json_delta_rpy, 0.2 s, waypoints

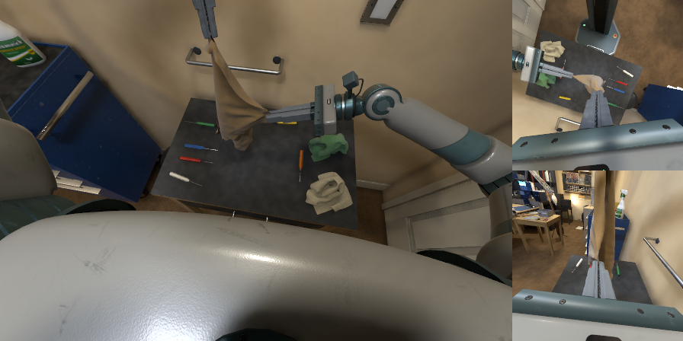R 471 22 1053, -1 94 -35, 100 0 -4, 2. L 474 151 1266, -12 -4 -99, -45 89 2, 2. Base. Camera 115 9 1471, 41 6 -91, 15 -99 0

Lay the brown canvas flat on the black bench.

{"right": {"position": {"x": -18.0, "y": -29.1, "z": 22.4}, "rotation": {"roll": -11.7, "pitch": 2.0, "yaw": 0.9}, "grip": 0.03}, "left": {"position": {"x": -12.9, "y": 18.9, "z": -15.2}, "rotation": {"roll": 0.3, "pitch": 2.6, "yaw": 15.2}, "grip": 0.00}, "base": {"forward": 0.2, "left": 0.0, "turn_left": 0.0}}
